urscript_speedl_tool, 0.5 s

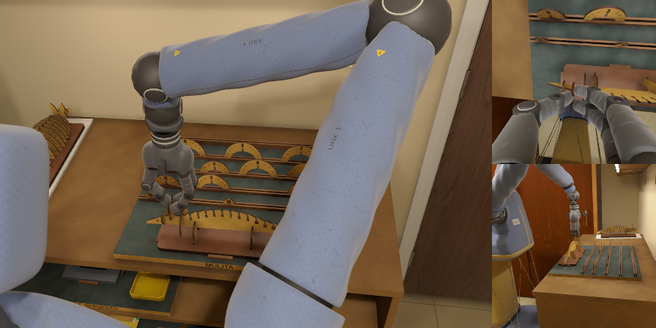R -203 762 773, -8 100 1, 99 8 -14, 1, tips 0 -14 176, 15 9 178, -15 9 178. Base. Camera 905, -2 65 76, 100 4 0

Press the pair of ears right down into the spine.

speedl(in_tool([-0.001, -0.003, -0.030, 0.00, 0.00, 0.00]), a=5)
rq_move(228)
set_thumb([0.000, -0.010, 0.002])
set_index([0.000, 0.015, 0.000])
set_middle([0.000, 0.013, 0.000])
set_base([0.000, 0.000, 0.000])
